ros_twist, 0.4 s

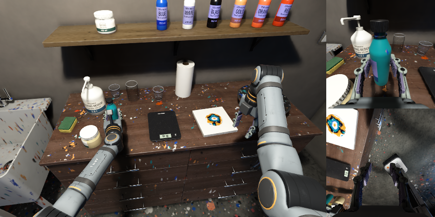R 649 -96 1125, 0 0 -100, -66 -75 0, 51. L 626 495 1021, 79 58 -17, 59 -81 0, 48. Head 21 42. Camera 134 32 1622, 69 27 -67, 36 -93 0

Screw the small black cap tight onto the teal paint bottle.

right_twist: {linear: {x: 0.000, y: 0.000, z: 0.000}, angular: {x: 0.00, y: 0.00, z: 0.00}}
right_gripper: {position: 0.051}
left_twist: {linear: {x: 0.033, y: -0.052, z: -0.006}, angular: {x: 0.01, y: 0.01, z: -0.50}}
left_gripper: {position: 0.039}
head: {pan: 0.00, tilt: 0.00}
